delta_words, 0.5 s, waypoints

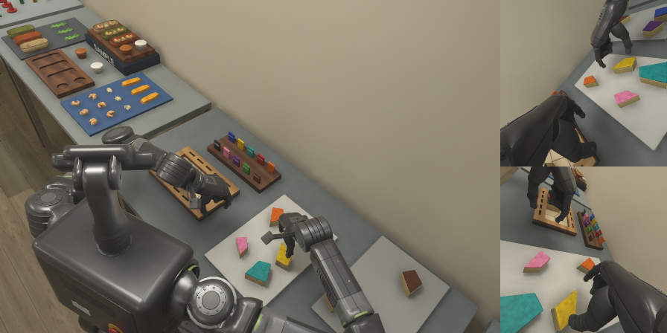R 153 907 570, -1 100 0, -17 0 99, 46, tips 15 5 124, 15 88 126, 6 44 74, -10 40 66, -21 39 60. L -48 883 659, -1 100 0, -91 -1 -42, 32, tips 15 -15 125, 15 -79 126, 6 -44 75, -10 -40 67, -21 -39 60. Base. Camera 986, 4 73 69, 100 -6 0

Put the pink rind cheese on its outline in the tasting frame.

R right 111 near 115 ccw 23 open 1t500501500i500499500m500500500r500500500l500500499 L right 85 down 19 near 79 cw 6 close 1t500500500i500500500m500499500r499500499l500500500 B500500500
